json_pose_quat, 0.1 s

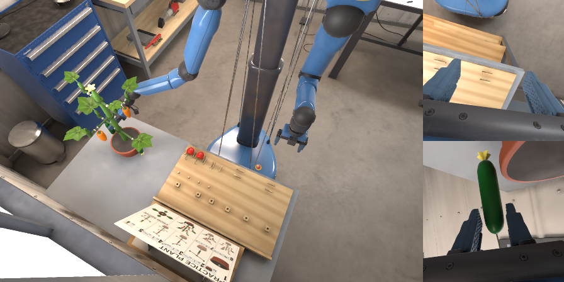R 418 -682 124, 75 -42 -51, 49 87 0, 38. L 274 215 225, 0 0 -100, 0 100 0, 94. Base. Camera 859 90 1158, -45 -19 -87, -36 93 -2
{"right": {"position": [0.418, -0.682, 0.124], "rotation": [0.478, 0.222, 0.841, -0.124], "gripper": 0.038}, "left": {"position": [0.274, 0.215, 0.225], "rotation": [0.000, 0.001, 1.000, -0.001], "gripper": 0.094}, "base": [0.000, 0.000, 0.000]}

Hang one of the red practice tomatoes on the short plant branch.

{"right": {"position": [0.414, -0.679, 0.126], "gripper": 0.043}}
